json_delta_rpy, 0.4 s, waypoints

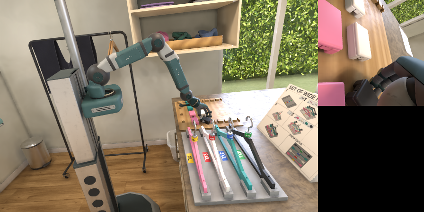R 665 8 28, 17 -32 -93, 90 44 1, 38, tips 16 19 124, 21 72 126, 5 73 125. Base. Camera 169 -946 603, 18 90 -39, 97 -24 -10

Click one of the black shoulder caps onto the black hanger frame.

{"arm": {"position": {"x": -2.6, "y": 0.7, "z": 16.1}, "rotation": {"roll": -13.5, "pitch": -5.9, "yaw": 14.4}, "grip": 0.25, "thumb": {"thumb_x": -0.5, "thumb_y": 6.9, "thumb_z": -0.8}, "index": {"index_x": -0.2, "index_y": -5.6, "index_z": -0.9}, "middle": {"middle_x": 0.0, "middle_y": -1.1, "middle_z": -0.4}}, "base": {"forward": -0.2, "left": 0.0, "turn_left": 0.0}}
